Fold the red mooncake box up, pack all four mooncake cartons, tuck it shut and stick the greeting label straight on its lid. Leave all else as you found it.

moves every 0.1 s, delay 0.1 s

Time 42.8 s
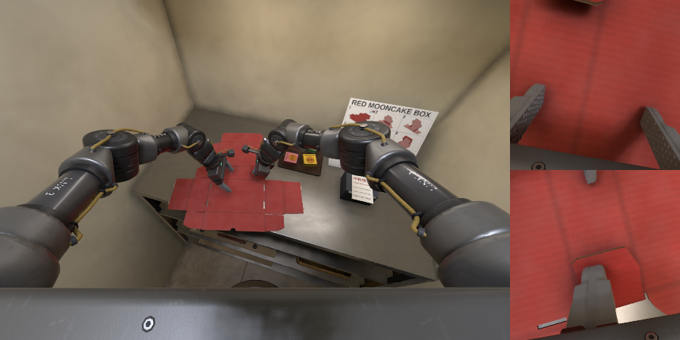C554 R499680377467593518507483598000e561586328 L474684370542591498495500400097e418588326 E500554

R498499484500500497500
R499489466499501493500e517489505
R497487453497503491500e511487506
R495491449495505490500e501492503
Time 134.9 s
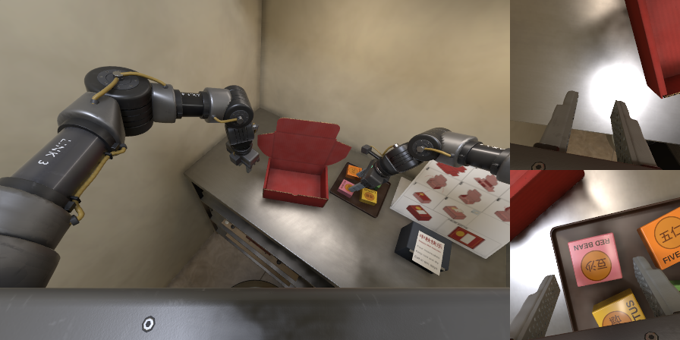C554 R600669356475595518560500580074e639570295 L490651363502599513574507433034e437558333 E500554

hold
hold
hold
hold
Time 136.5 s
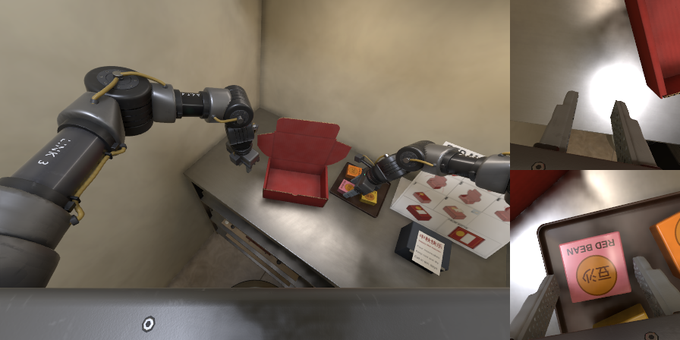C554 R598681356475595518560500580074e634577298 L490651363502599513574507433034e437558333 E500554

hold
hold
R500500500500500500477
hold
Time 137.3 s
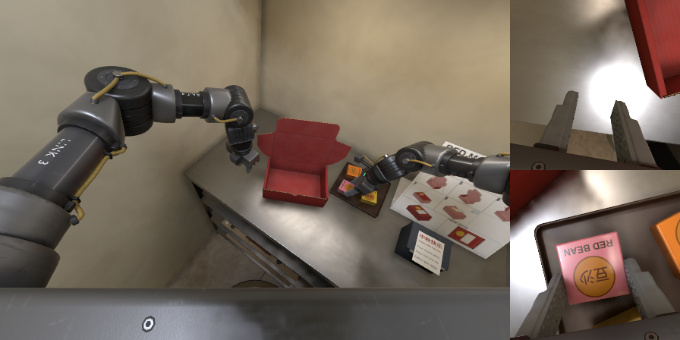C554 R598681356475595518560500580057e634577298 L490651363502599513574507433034e437558333 E500554

R497457500500501500504
R492446500501505500500
R487450496500510500500e512473494
R481464494500515500500e507484496
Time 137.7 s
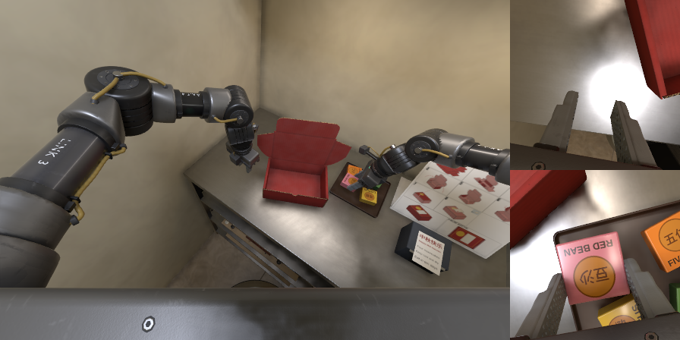C554 R597666356476595520563500577057e638571295 L490651363502599513574507433034e437558333 E500554

R477478494500518500500e501492501
R473489496500520500500
R469492500500521501500
R464495504500521501500
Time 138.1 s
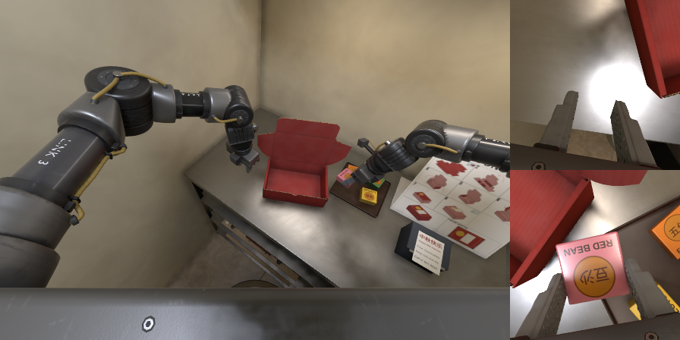C554 R588658354482595525580499560057e639566295 L490651363502599513574507433034e437558333 E500554

R459497508500521500500
R455499512500521500500
R452501515499521500500
R450502517499521500500e452506539
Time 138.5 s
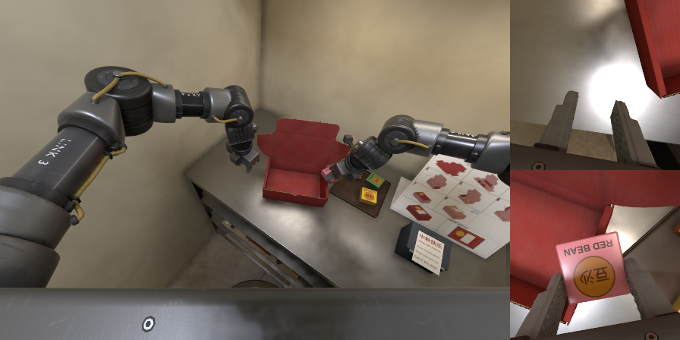C554 R573657358489595529594500535057e631569305 L490651363502599513574507433034e437558333 E500554

R449501517500521500500
R449501517501521500500
R450501517500521500500
R450503517500521500500
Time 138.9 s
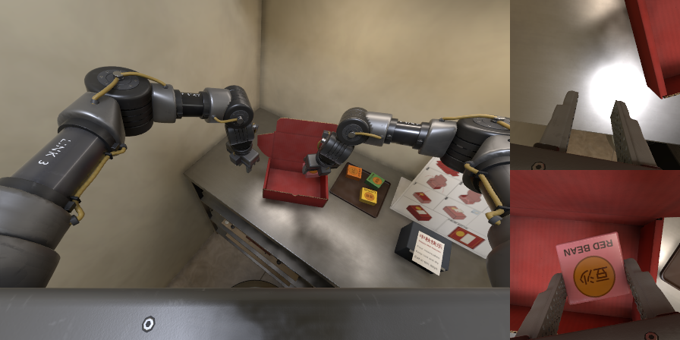C554 R553658364497595531600500508057e612572318 L490651362502599513574507433034e437558333 E500554

R452506517500520500500
R459518516500516499500
R470527513500511499500e454516507
R483524507501506500500e473513502
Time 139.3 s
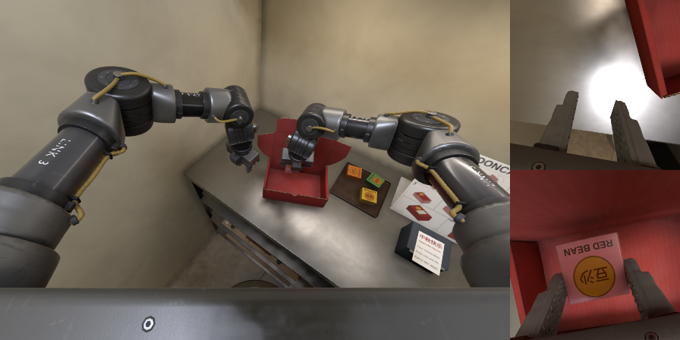C554 R536663371505595530599500484057e588576327 L491651362502599513574507433034e437558333 E500554

R495511503e491506500
R501502500e500501500
hold
hold
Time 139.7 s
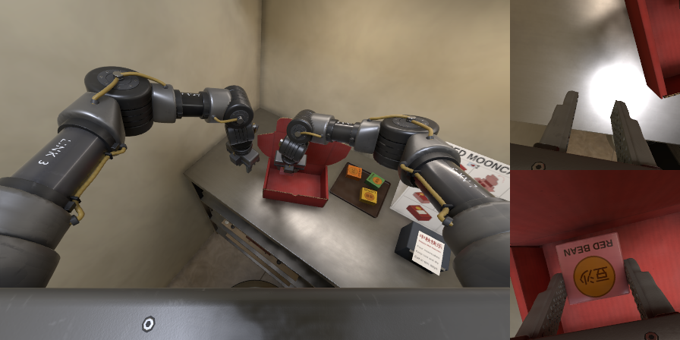C554 R533667372506595531598500480057e581580327 L490651363502599513574507433034e437558333 E500554

R500513500
R500526500500499500500
R501535498
R501532499500499500500
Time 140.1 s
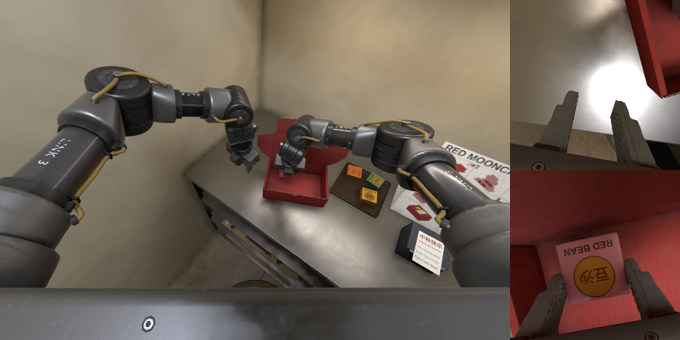C554 R534672372506595530598500481057e581582327 L491651363502599513574507433034e437558333 E500554

R501524499500499500500
R500513499
hold
R500501499
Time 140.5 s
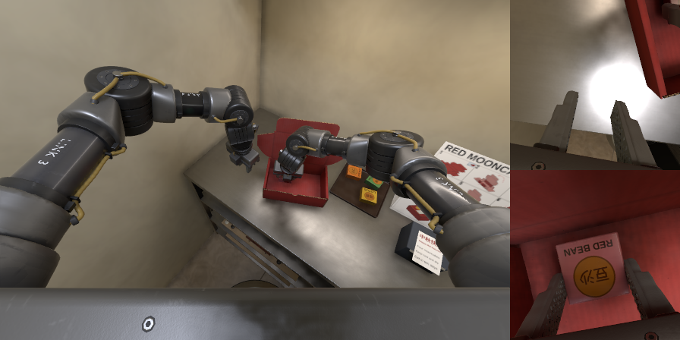C554 R534681372506595530598500482057e579588325 L490651362502599513574507433034e437558333 E500554

hold
hold
R500500500500500500517
hold
hold
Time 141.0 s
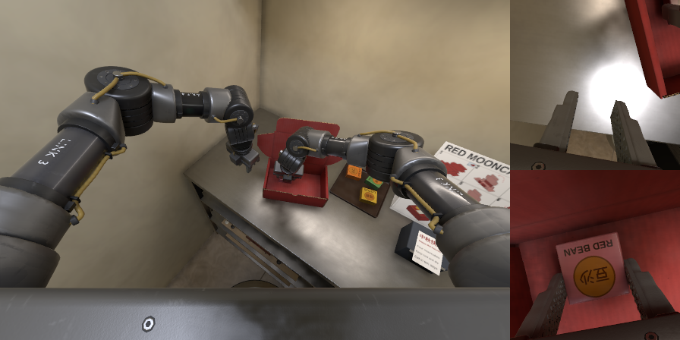C554 R534682372505595530598500482058e579588325 L490651363502599513574507433034e437558333 E500554

hold
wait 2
R501488498
R502467496e511480506
R506449493e518470508
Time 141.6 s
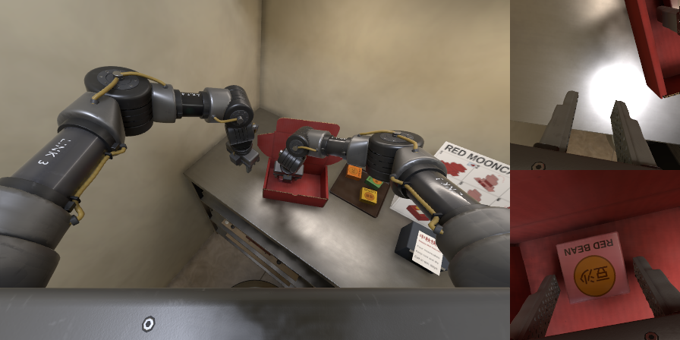C554 R534681372506595530598500482074e579588325 L490651362502599513574507433034e437558333 E500554

R510443490e522467507
R522454485498501500500e530475501
R537472481497502501500e540482494
R550488476496503501500
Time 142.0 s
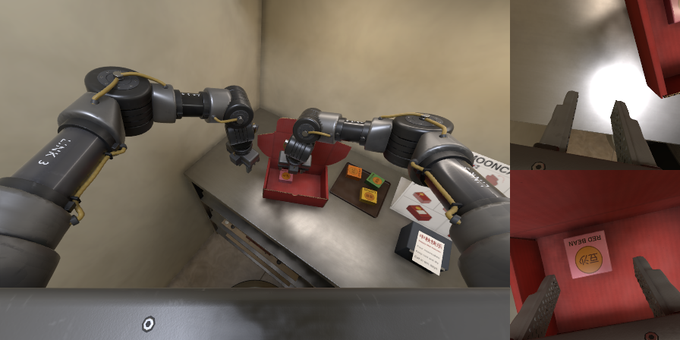C554 R538662368505595530598500482074e588577327 L491651363502599513574507433034e437558333 E500554

R555496474496502501500
R556498474495502501500
R555499474495502501500
R555499475495503501500
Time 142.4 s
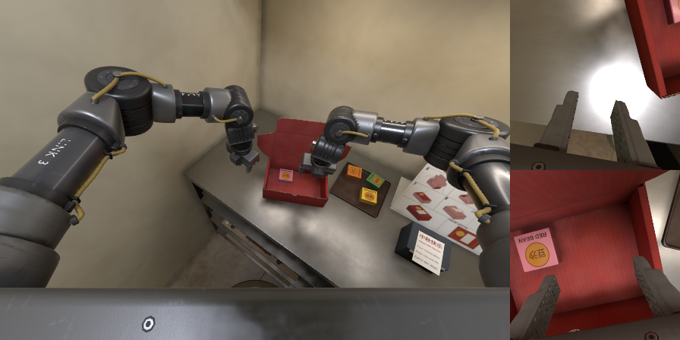C554 R557658359505597526598501479074e607574320 L490651362502599513574507433034e437558333 E500554

R555499477495503501500
R557500483494504501500e542490470
R558502490493505502500e534490473
R560504496491505502500e528491476
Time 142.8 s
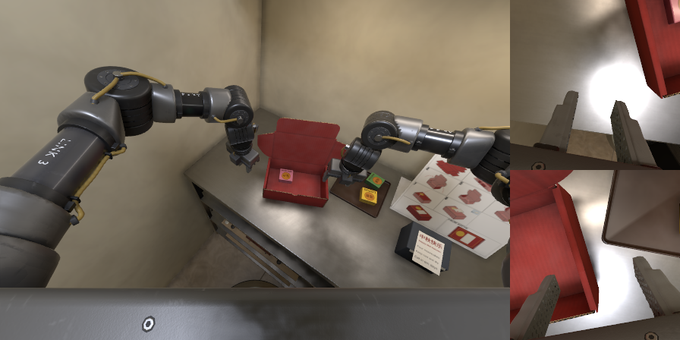C554 R578658350504598519597501475074e625572309 L490651363502599513574507433034e437558333 E500554

R559505500491506503500e521492481
R559506502491506503500e515494486
R557507503491506502500
R551514500493504501500
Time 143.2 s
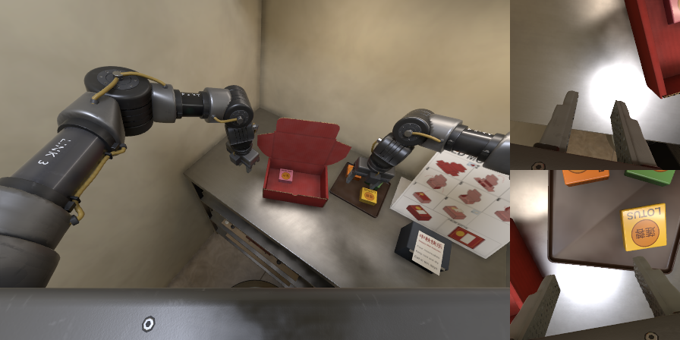C554 R601660350501600507595501468074e635569300 L490651363502599513574507433034e437558333 E500554

R540525498496502501500
R526526497498501500500
R512516499
hold
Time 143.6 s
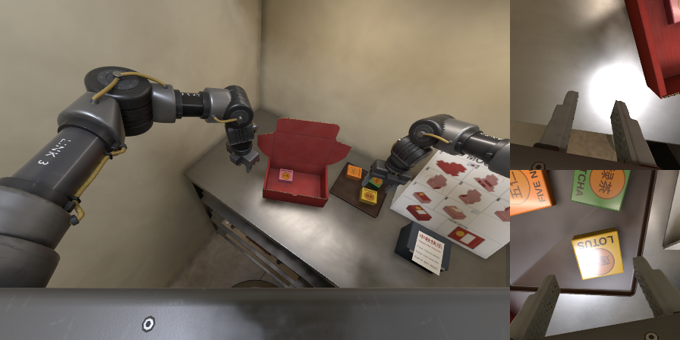C554 R617668349500600500593500464074e636571298 L490651363502599513574507433034e437558333 E500554

hold
R499499499
R500501499
R499508499
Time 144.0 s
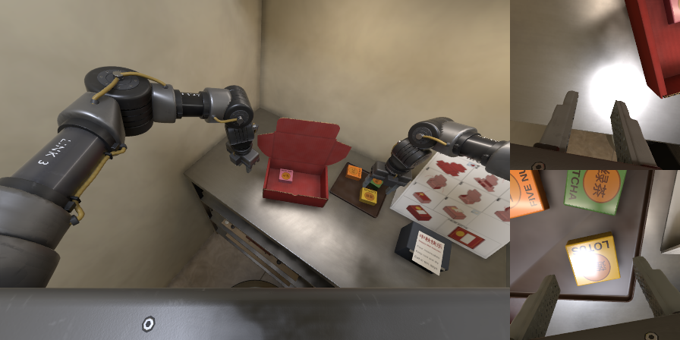C554 R618669349500600500593500464074e636572298 L491651363502599513574507433034e437558333 E500554

R497515498500501500500
R496520497
R496519498
R497516498
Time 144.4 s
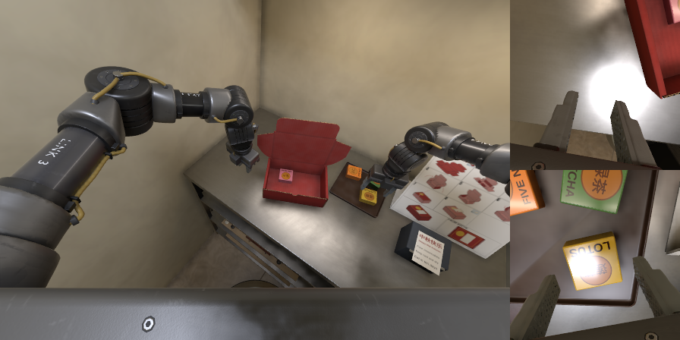C554 R617673349500600500593500463074e634575299 L490651363502599513574507433034e437558333 E500554

R498512499
R500509500
R500508500
R499508500
